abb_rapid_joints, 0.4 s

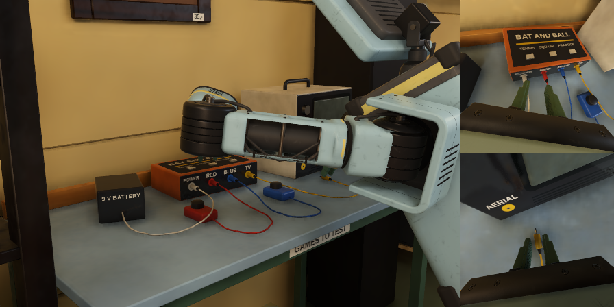R joints 139 62 -122 125 -125 66 -95, 523 -316 29, 50 -11 -86, -22 -98 0, 22. L joints 131 42 -97 98 78 -46 27, 656 125 145, 56 -43 -71, -60 -80 1, 31. Torso joints 334. Base. Camera -250 1071 451, 64 -74 -22, -76 -65 -1
T_ROB_R: MoveAbsJ [139.2,62.1,-121.5,124.8,-124.8,66.3,-94.7], vmax, fine, tool0;
T_ROB_R: g_MoveTo 22.1;
T_ROB_L: MoveAbsJ [130.8,41.7,-97.4,98.1,77.7,-45.8,27.2], vmax, fine, tool0;
T_ROB_L: g_MoveTo 31.1;
Set_torso [333.9];
Set_base [0.0,0.0,0.0];

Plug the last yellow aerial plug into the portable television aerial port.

T_ROB_R: MoveAbsJ [137.4,61.0,-123.3,123.4,-127.6,64.0,-92.9], vmax, fine, tool0;
T_ROB_L: MoveAbsJ [130.4,41.5,-97.5,98.0,77.6,-45.5,27.2], vmax, fine, tool0;
Set_torso [335.7];
Set_base [-0.1,0.0,0.0];
